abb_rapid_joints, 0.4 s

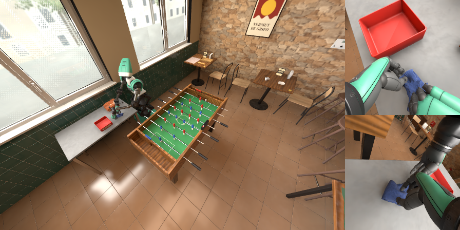R joints 46 3 -61 84 28 -65 14, 472 160 35, 1 1 -100, 66 75 2, 11, tips 15 28 124, 15 65 125, 6 43 74, -10 40 66, -21 40 59. L joints 37 13 -7 79 30 -94 20, 553 190 43, -39 -36 -85, -90 -4 43, 0, tips 19 -44 122, 21 -60 126, 5 -55 125, -12 -50 122, -28 -52 109. Torso joints 260. Base. Camera 635 1816 1436, -41 -53 -74, -74 67 -6
T_ROB_R: MoveAbsJ [46.5,2.7,-60.7,84.0,27.9,-64.8,13.7], vmax, fine, tool0;
T_ROB_R: g_MoveTo 11.2;
T_ROB_R: Set_thumb [15.0,27.9,124.4];
T_ROB_R: Set_index [15.4,64.7,125.4];
T_ROB_R: Set_middle [6.5,43.4,74.1];
T_ROB_R: Set_ring [-9.5,40.0,65.8];
T_ROB_R: Set_little [-21.3,39.6,59.1];
T_ROB_L: MoveAbsJ [37.1,13.4,-6.8,79.3,30.3,-94.0,20.1], vmax, fine, tool0;
T_ROB_L: g_MoveTo 0.0;
T_ROB_L: Set_thumb [18.6,-43.7,121.9];
T_ROB_L: Set_index [21.0,-60.1,126.3];
T_ROB_L: Set_middle [4.8,-54.9,125.0];
T_ROB_L: Set_ring [-12.2,-50.2,121.9];
T_ROB_L: Set_little [-27.8,-52.0,109.0];
Set_torso [259.7];
Set_base [0.0,0.0,0.0];

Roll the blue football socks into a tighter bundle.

T_ROB_R: MoveAbsJ [46.1,2.7,-60.8,82.8,27.7,-63.4,13.2], vmax, fine, tool0;
T_ROB_R: g_MoveTo 8.1;
T_ROB_R: Set_thumb [15.2,30.5,124.0];
T_ROB_R: Set_index [15.7,62.3,124.9];
T_ROB_R: Set_middle [6.5,43.4,73.0];
T_ROB_R: Set_ring [-9.5,40.0,64.7];
T_ROB_R: Set_little [-21.1,39.7,58.5];
T_ROB_L: MoveAbsJ [37.2,13.4,-6.8,79.3,30.3,-94.0,20.1], vmax, fine, tool0;
T_ROB_L: Set_thumb [21.1,-75.8,102.7];
T_ROB_L: Set_index [19.6,-34.0,114.5];
T_ROB_L: Set_middle [5.0,-43.6,119.1];
T_ROB_L: Set_ring [-12.2,-50.1,121.9];
T_ROB_L: Set_little [-27.7,-51.9,109.0];
Set_base [-0.2,0.1,0.0];
